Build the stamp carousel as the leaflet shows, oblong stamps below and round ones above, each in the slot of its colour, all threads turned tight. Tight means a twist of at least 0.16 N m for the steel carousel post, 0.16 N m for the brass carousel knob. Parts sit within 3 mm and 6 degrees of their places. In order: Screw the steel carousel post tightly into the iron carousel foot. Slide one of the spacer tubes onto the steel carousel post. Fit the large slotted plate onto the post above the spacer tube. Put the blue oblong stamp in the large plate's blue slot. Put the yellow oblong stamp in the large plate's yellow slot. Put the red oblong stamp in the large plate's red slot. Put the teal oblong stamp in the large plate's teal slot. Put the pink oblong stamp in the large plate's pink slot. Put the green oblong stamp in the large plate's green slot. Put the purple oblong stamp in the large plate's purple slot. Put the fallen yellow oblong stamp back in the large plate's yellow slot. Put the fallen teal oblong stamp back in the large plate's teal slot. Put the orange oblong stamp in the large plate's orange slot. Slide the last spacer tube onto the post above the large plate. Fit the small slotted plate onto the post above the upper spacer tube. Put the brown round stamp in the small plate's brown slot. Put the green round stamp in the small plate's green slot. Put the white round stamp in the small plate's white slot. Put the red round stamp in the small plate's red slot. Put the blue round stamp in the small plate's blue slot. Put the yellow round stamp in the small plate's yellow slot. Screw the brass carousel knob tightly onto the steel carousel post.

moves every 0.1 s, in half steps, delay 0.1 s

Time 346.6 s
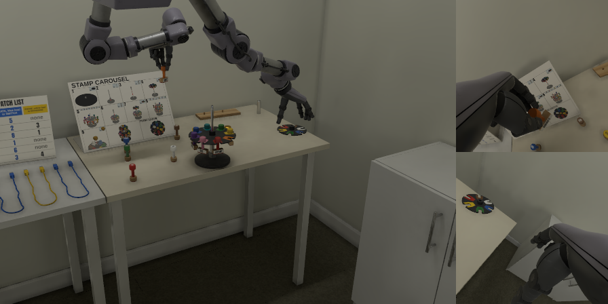C524 R563650679500600500587500549096t515488623i526605624m505606625r484606622l460602603e503566603 L438613727500600500564500423017t515472625i522441626m505438626r488458558l472460553e387582664

B508482500
B512471500
B515463500
B518455500
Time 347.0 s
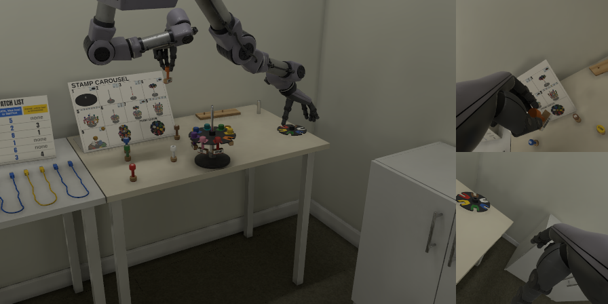C524 R569650674500600500587500549096t515488623i526605624m505606625r484606622l460602603e509566598 L444613723500600499564500423017t515472625i522441626m505438626r488458558l472460553e393582659

B520448499
B522444499
B524439500
B525437500
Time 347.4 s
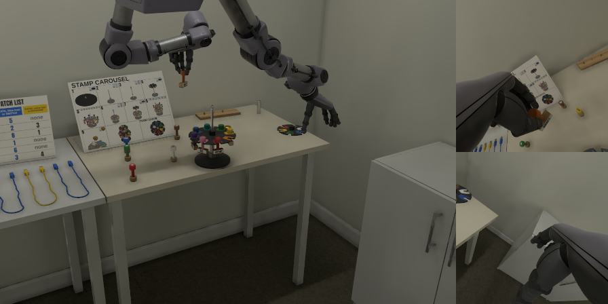C524 R587651659500600500587500549096t515488623i526605624m505606625r484606622l460602603e527566584 L462613708500600499563500423017t515472625i522441626m505438626r488458558l472460553e411582645

B526436500
B525437499
B524440499
B523443500
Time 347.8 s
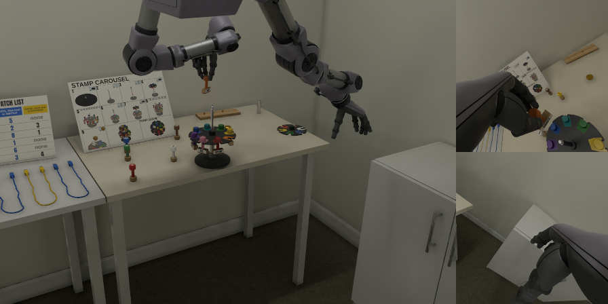C524 R610650641500600500587500549096t515488623i526605624m505606625r484606622l460602603e550566565 L485613690500600499563500423017t515472625i522441626m505438626r488458558l472460553e434582627

B521449500
B518455500
B515462500
B512470500
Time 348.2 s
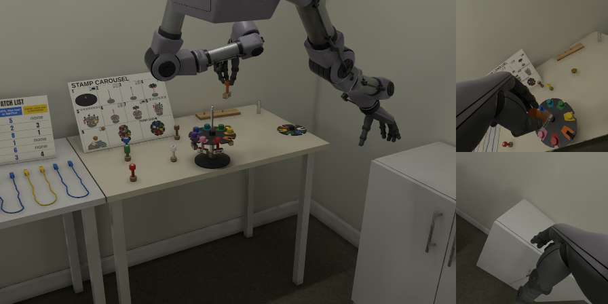C524 R629650625500600500587500549096t515488623i526605624m505606625r484606622l460602603e569566550 L504613674500600500563500423017t515472625i522441626m505438626r488458558l472460553e453582611

B508480500
B504490500
hold
hold
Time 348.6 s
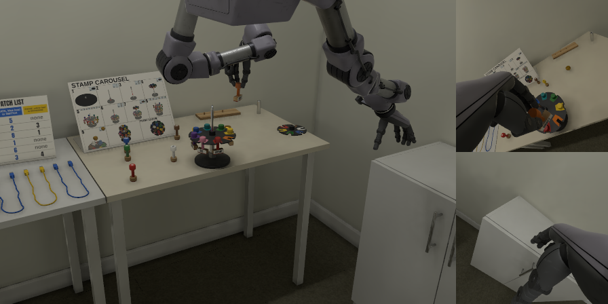C524 R637650619500600500587500549096t515488623i526605624m505606625r484606622l460602603e577566543 L512613668500600500563500423017t515472625i522441626m505438626r488458558l472460553e461582605

hold
hold
L501504502
L509520513
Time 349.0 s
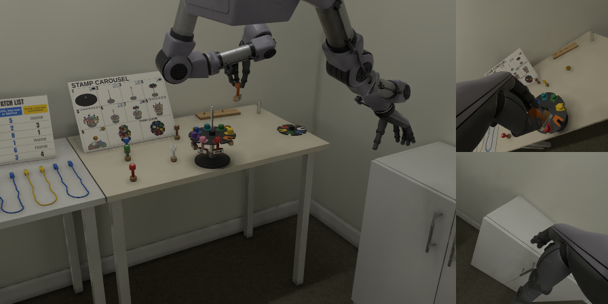C524 R637650619500600500587500549096t515488623i526605624m505606625r484606622l460602603e577566544 L512613668500600500563500423017t515472625i522441626m505438626r488458558l472460553e461582605

L516540525
L521562536
L523580540
L522590534
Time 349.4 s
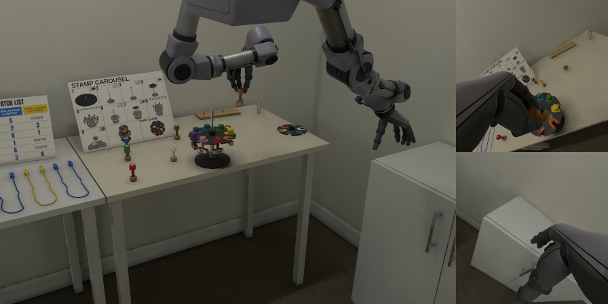C524 R637650619500600500587500549096t515488623i526605624m505606625r484606622l460602603e577566544 L515621673500600499563500423017t515472625i522441626m505438626r488458558l472460553e464582607

L516594521502500499500t500493498m500502499
L505600504
L496598490
L488596474
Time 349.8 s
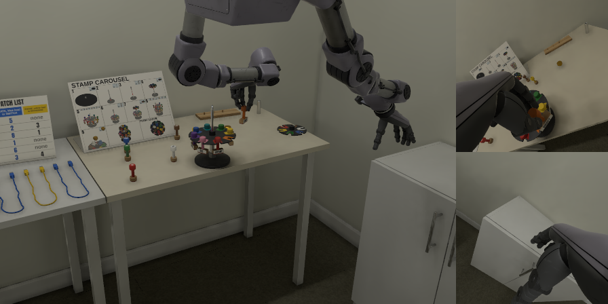C524 R637650619500600500587500549096t515488623i526605624m505606625r484606622l460602603e577566544 L518641678500600500563500423017t515472625i522441626m505438626r488458558l472460553e471584607

L483590466
L483570466
L487550473
L493526485
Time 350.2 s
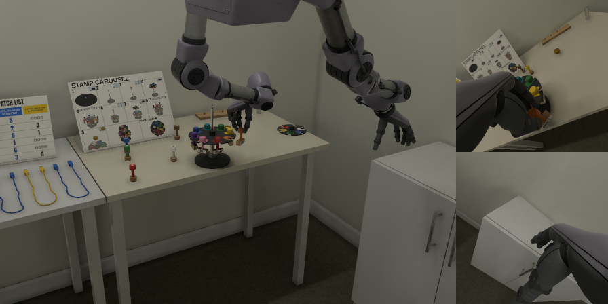C524 R637650619500600500587500549096t515488623i526605624m505606625r484606622l460602603e577566544 L515659672500600500563500423017t514472624i522441626m505438626r488458558l472460553e473585601

L497508495
hold
hold
L487500509500494496500
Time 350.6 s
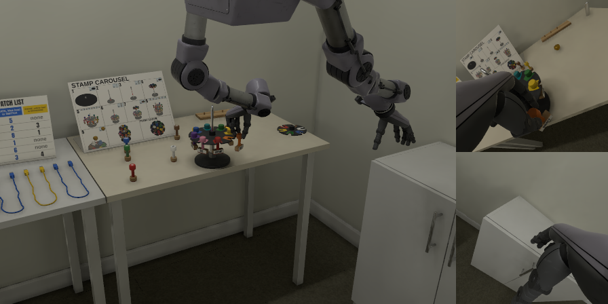C524 R637650619500600500587500549096t515488623i526605624m505606625r484606622l460602603e577566544 L514663670500600500563500423017t514472624i522441626m505438626r488458558l472460553e473585599

L471502518500488493500
L465502523501490494500
L470502517
L472502516
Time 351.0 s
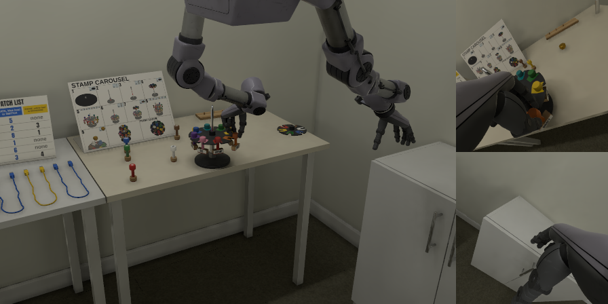C524 R637650619500600500587500549096t515488623i526605624m505606625r484606622l460602603e577566544 L510663672503600500567498426017t514472624i522441626m505438626r488458558l472460553e469584602

L475504513
L480508510
L490512504t501495499i500503499
Lt500498500i500501500m500501500
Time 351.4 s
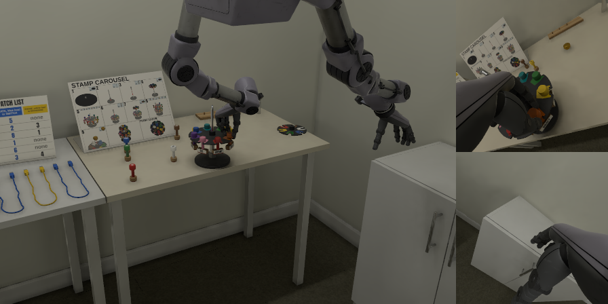C524 R637650619500600500587500549096t515488623i526605624m505606625r484606622l460602603e577566544 L504664676504600500568498427017t514472624i522441626m505438626r488458558l472460553e465583604

Lt500501500i500499500m500499500
hold
Lt500501500i500499500m500499500
Lt500501500i500499500m500499500
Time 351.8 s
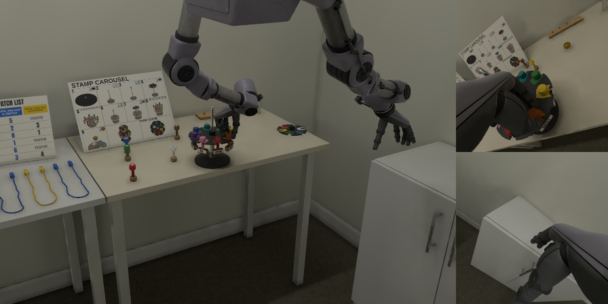C524 R637650619500600500587500549096t515488623i526605624m505606625r484606622l460602603e577566544 L504665676504600501568498427020t514473625i522439626m505437626r488458558l472460553e466583605

Lt500503500i500497500m500497500
Lt500506500i501492500m500493500r500501502l500501502
L500502500i501490500m500493500r500501505l500501504
Lt501503500r500501505l500501504
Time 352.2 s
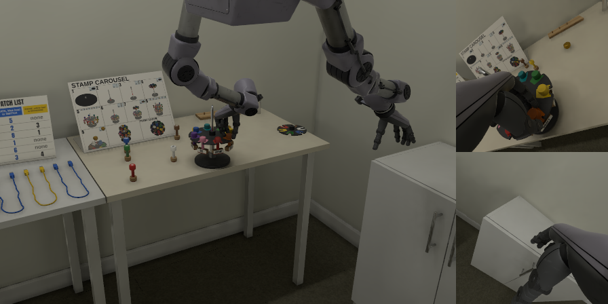C524 R637650619500600500587500549096t515488623i526605624m505606625r484606622l460602603e577566544 L504665676504600501568498427026t514476625i522436626m505434626r488458559l472461553e466583605

Lt501500499i500496499r500501505l500501504
Ll500501503
Lt500499500r500500502
Lm500500499
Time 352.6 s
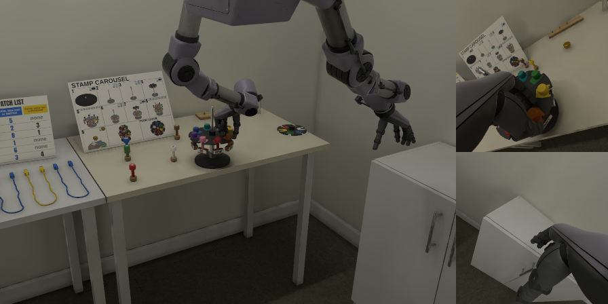C524 R637650619500600500587500549096t515488623i526605624m505606625r484606622l460602603e577566544 L504665676504600500568498427034t515478624i523429625m505429626r489460565l473462559e466583605

Lr500500501
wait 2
L500476500
L504454502t500499500i500501500m500501500
L522450517500502500500t500497499i500501500
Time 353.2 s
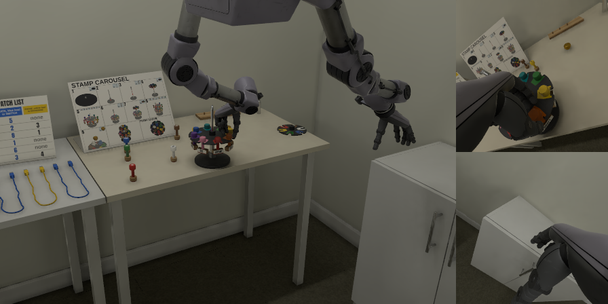C524 R637650619500600500587500549096t515488623i526605624m505606625r484606622l460602603e577566544 L504664676504600500568498427034t515478625i523429625m505429625r489460566l473462559e465583604

L538460537499504503500t500493499i500502500m500502500r500500498l500500498
L523474566500506504500t500499500i500499500m500499500r500500501l500500501
L496484586500508504500t500497500i500501500m500501500r500500499l500499500
L479490582500506504500t500503500r500500501l500500501
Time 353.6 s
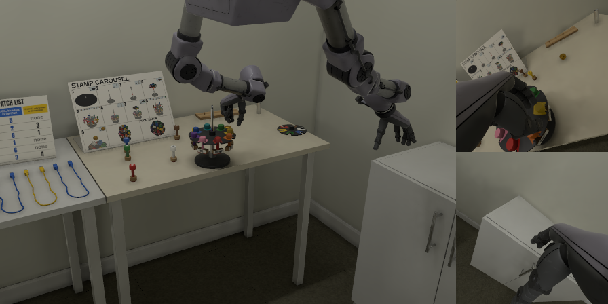C524 R637650619500600500587500549096t515488623i526605624m505606625r484606622l460602603e577566544 L509655686502600501565499424029t515474624i523429625m505430625r489460566l473463559e467583610

L484492565499504503500t500502500m500501500
L494496532
hold
hold
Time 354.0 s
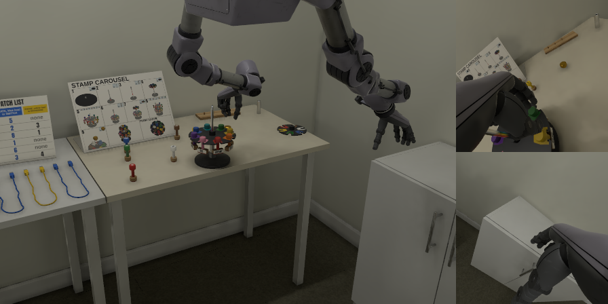C524 R637650619500600500587500549096t515488623i526605624m505606625r484606622l460602603e577566544 L506653697500600500563500423030t515475624i523430625m505430625r489460566l473462559e468580621

L500500500
hold
B503503500
B508508500
B514514500
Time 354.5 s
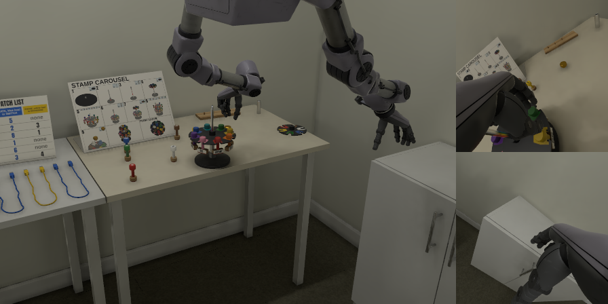C524 R637651620500600500587500549096t515488623i526605624m505606625r484606622l460602603e577566544 L506654697500600500563500423030t515476624i523430625m505430625r489460566l473462559e468580621

B519520500
B524525500
B530530500
B535534500
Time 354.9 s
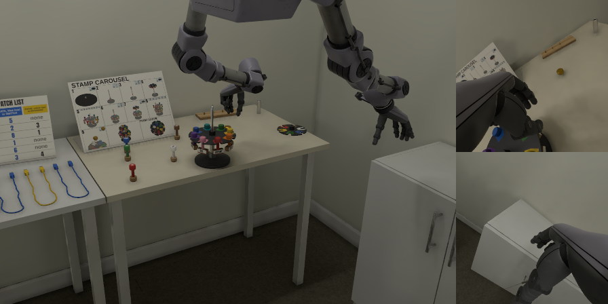C524 R640651632500600500587500549096t515488623i526605624m505606625r484606622l460602603e580566555 L509654710500600500563500423030t515476624i523430625m505430625r489460566l473462559e470580632

B539539499
B541542499
B545546500
B547548500
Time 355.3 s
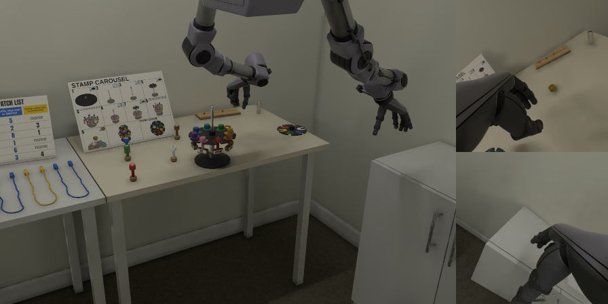C524 R647650655500600500587500549096t515488623i526605624m505606625r484606622l460602603e586566576 L516654733500600500563500423030t515476624i523430625m505430625r489460566l473462559e477580654

B549550500
B551551500
B550550500
B550551499
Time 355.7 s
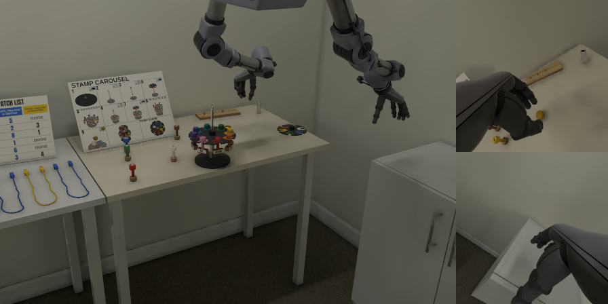C524 R655650685500600500587500549096t515488623i526605624m505606625r484606622l460602603e594566605 L525653762500600500563500423030t515476624i523431625m505430625r489460566l473462559e485580682

B551552499
B550550500
B547547500
B543544500
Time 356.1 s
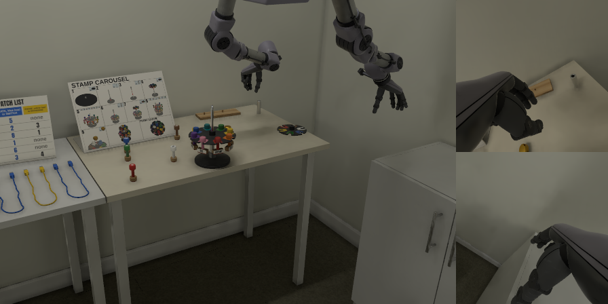C524 R664650714500600500587500549096t515488623i526605624m505606625r484606622l460602603e602566635 L533653792500600500563500423030t515476624i523431625m505430625r489460566l473462559e493580712

B540541500
B538538500
B534533499
B528528499
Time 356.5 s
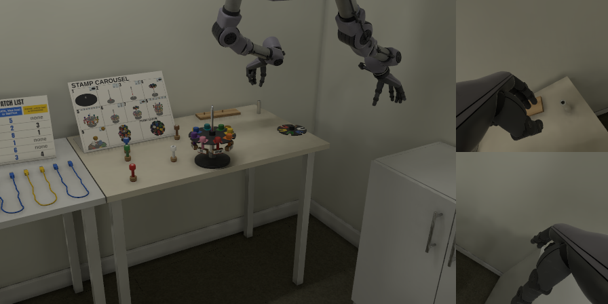C524 R670650737500600500587500549096t515488623i526605624m505606625r484606622l460602603e609566659 L540653815500600500563500423030t515476624i523431625m505430625r489460566l473462559e500580736

B523523500
B517518500
B512512500
B506506500
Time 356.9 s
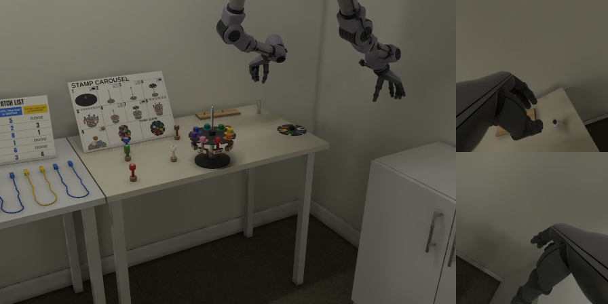C524 R674650749500600500587500548096t515488623i526605624m505606625r484606622l460602603e613566673 L543653828500600500563500422030t515476624i523431625m505430625r489460566l473462559e504580750

hold
hold
hold
hold
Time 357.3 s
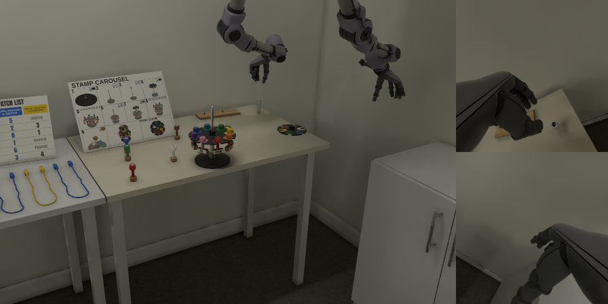C524 R674650750500600500587500548096t515488623i526605624m505606625r484606622l460602603e614566675 L543654828500600500563500422030t515476624i523431625m505430625r489460566l473462559e505580752

L500516500
L499536498
L499552498
L498558497
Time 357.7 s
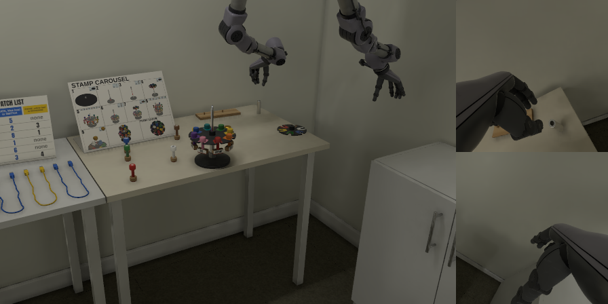C524 R674650750500600500587500548096t515488623i526605624m505606625r484606622l460602603e614566675 L543658828500600500563500422030t515476624i523431625m505430625r489460566l473462559e506581752

L498550497
L499538498
L498520501
hold
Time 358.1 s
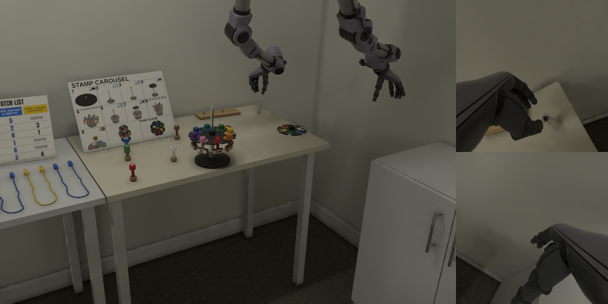C524 R674650750500600500587500548096t515488623i526605624m505606625r484606622l460602603e614566675 L543668828500600500563500422030t515476624i523431625m505430625r489460566l473462559e513582751

hold
hold
L501522502
L502542503
L506550501
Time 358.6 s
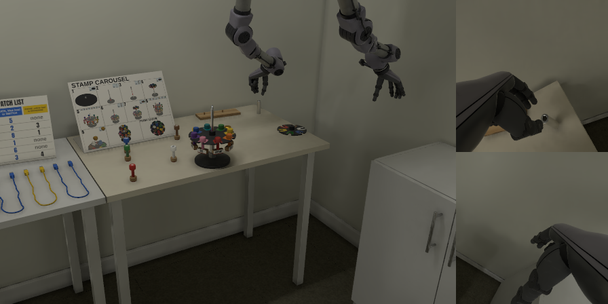C524 R674650750500600500587500548096t515488623i526605624m505606625r484606622l460602603e614566675 L543669828500600500563500422030t515476624i523431625m505430625r489460566l473462559e515583752

L504546502
L501540502
L500530500
L499518498
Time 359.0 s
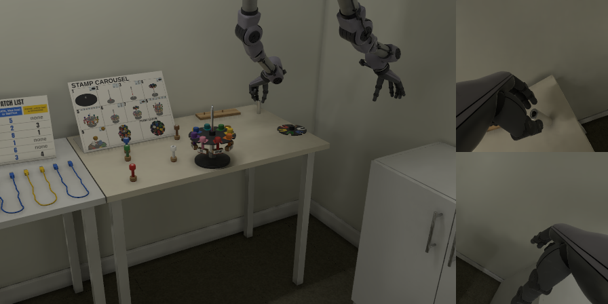C524 R674650750500600500587500548096t515488623i526605624m505606625r484606622l460602603e614566675 L544680829500600500563500422030t515476624i523431625m505430625r489460566l473462559e525582754

hold
hold
Lt500499500m500501500
Lt500496500i500504500m500504500
hold
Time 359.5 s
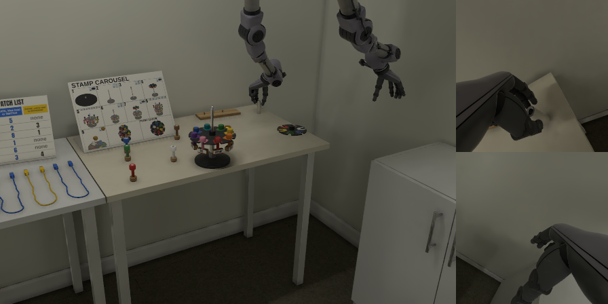C524 R674650750500600500587500548096t515488623i526605624m505606625r484606622l460602603e614566675 L543683828500600500563500422030t515476624i523431625m505431625r489460566l473462559e527582755

Lt500496500m500504500
Lt500497500i500504500m500504500
Lt500497500i500504500m500504500
Lt500497500m500504500
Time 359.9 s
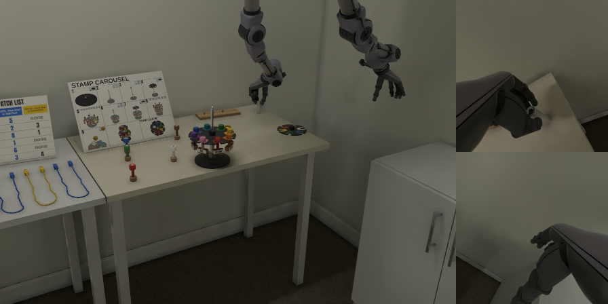C524 R674650750500600500587500548096t515488623i526605624m505606625r484606622l460602603e614566675 L543682828500600500563500422021t515471624i522435625m505435625r489460566l473462559e527582755

Lt500497500i500504500m500504500
Lt500497500i500504500m500504500
Lt500501500i500504500m500499500
Li500504500m500499500
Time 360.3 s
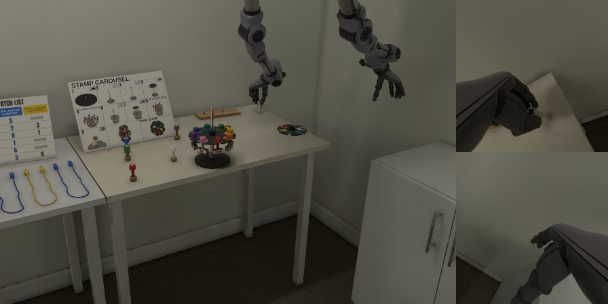C524 R674650750500600500587500548096t515488623i526605624m505606625r484606622l460602603e614566675 L543682829500600500563500422014t515469624i522440625m505439625r489460566l473462559e527582755

Lt500498500i500500499m500502500
Lt501492498i500501499m500504499r500500499l500500499
Lt501491498m500504499r500500497l500500497
Lt500493499
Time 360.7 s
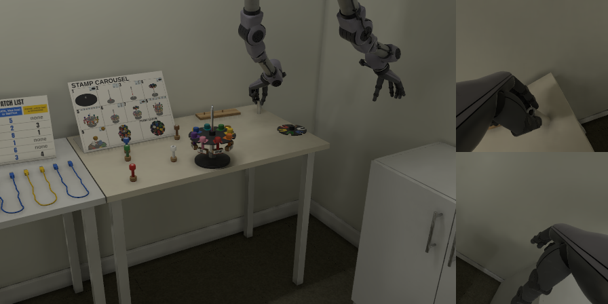C524 R674650750500600500587500548096t515488623i526605624m505606625r484606622l460602603e614566675 L543682829500600500563500422014t515469624i522441625m505440626r489460566l473462559e527582755

Lt500494498i500502499m500504498r500500497
Lt500493498i500503499m500505498r500500497l500500498
Ll500500498
Lt500492498r500500497l500500498
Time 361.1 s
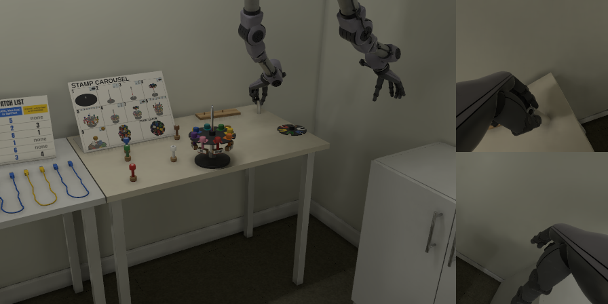C524 R674650750500600500587500548096t515488623i526605624m505606625r484606622l460602603e614566675 L543682828500600500563500422012t515468624i522441624m505440625r489460562l473462556e527582755

L500496500r500499497l500499498
L501476502t500493498i500503500l500499498
L498454497r500499498
L487438475t500494498r500499499l500499499
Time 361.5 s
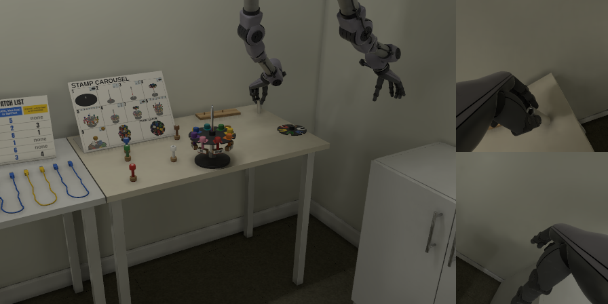C524 R674650750500600500587500548096t515488623i526605624m505606625r484606622l460602603e614566675 L544681829500600500563500423012t515467624i522441625m505440626r488459558l473462553e525583754

L472432449t500493498r500499499l500499499
L464430433r500499499
L461430428
L461432428
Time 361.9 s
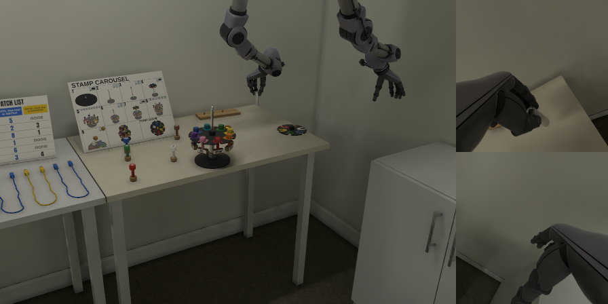C524 R674650750500600500587500549096t515488623i526605624m505606625r484606622l460602603e614566675 L539666820500600500563500422012t515468624i521441625m505440625r488458557l472461552e505582745

L460432426
L463432427
L463432427
L461430425
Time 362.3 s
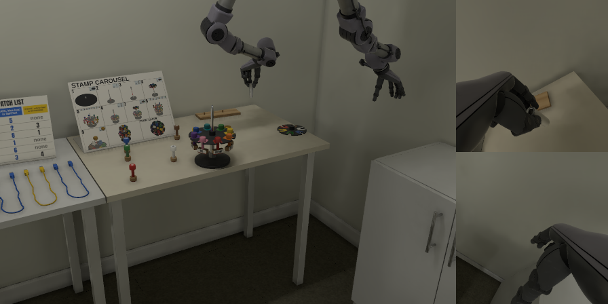C524 R674650750500600500587500549096t515488623i526605624m505606625r484606622l460602603e614566675 L531652804500600501563500422012t515468624i521441625m505440625r488458557l472461552e486577735

L461432428
L462432429
L461432428
L461434428
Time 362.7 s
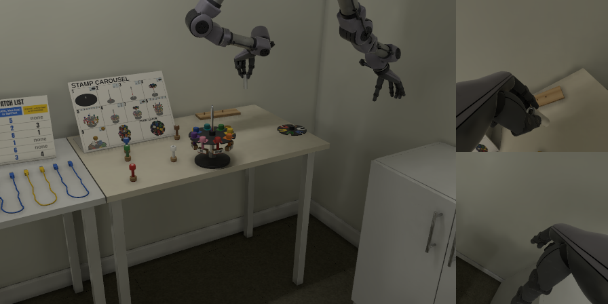C524 R674650750500600500587500549096t515488623i526605624m505606625r484606622l460602603e614566675 L523636788500600500563500422012t515468624i521441625m505440625r488458557l472461552e472568724

L461434428
L468444439
L478460457
L488480477
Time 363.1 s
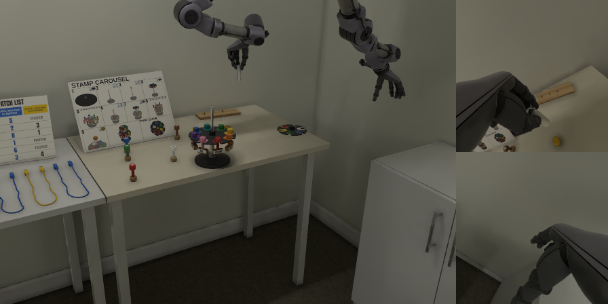C524 R674650750500600500587500549096t515488623i526605624m505606625r484606622l460602603e614566675 L515623774500600500563500422012t515468624i521441625m505440625r488458557l472461552e464558710

hold
Lt501494499
L501500502
hold
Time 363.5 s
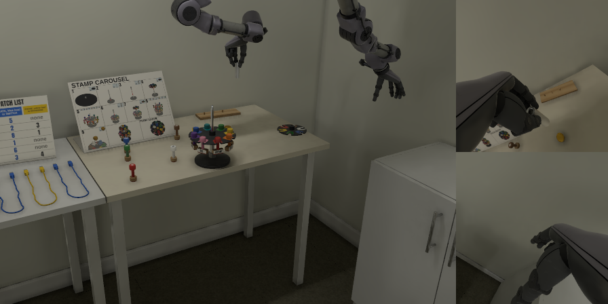C524 R674650750500600500587500548096t515488623i526605624m505606625r484606622l460602603e614566675 L513620771500600500563500422012t515468624i521441625m505440625r488458557l472461552e463556706

B496496500
B489490500
B481483500
B473477500
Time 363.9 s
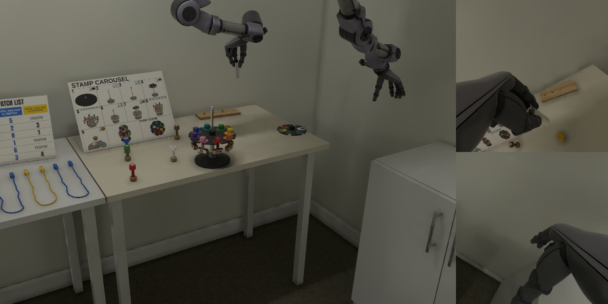C524 R673650748500600500587500549096t515488623i526605624m505606625r484606622l460602603e613566672 L513620769500600500563500422012t515468624i521441625m505440625r488458557l472461552e462556704

B466470500
B461465500
B456460500
B453458500
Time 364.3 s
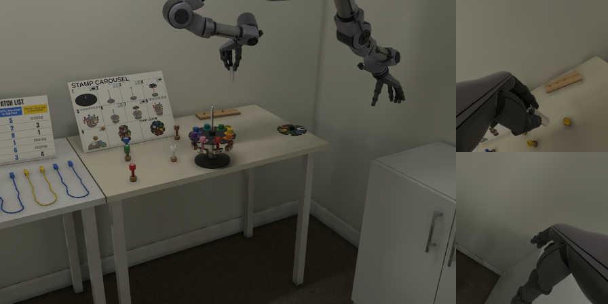C524 R667650731500600500587500548096t515488623i526605624m505606625r484606622l460602603e607566655 L507620752500600500563500422012t515468624i521441625m505440625r488458557l472461552e456556687

B451456500
B450455500
B449454500
B450455500
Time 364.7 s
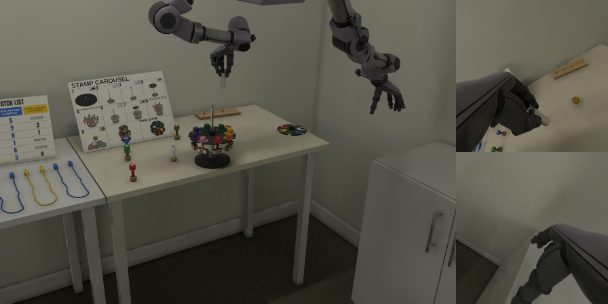C524 R658650704500600500587500548096t515488623i526605624m505606625r484606622l460602603e598566629 L497620725500600500563500422012t515468624i521441625m505440625r488458557l472461552e447556660

B453458500
B457461500
B462466500
B467471500
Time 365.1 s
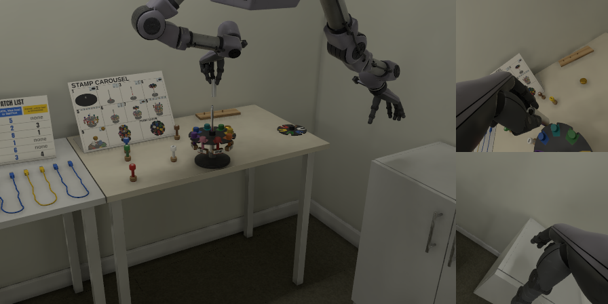C524 R649651678500600500587500548096t515488623i526605624m505606625r484606622l460602603e588566603 L488620699500600500563500422012t515468624i521441625m505440625r488458557l472461552e438556634

B474477500
B482483500
B489490500
hold
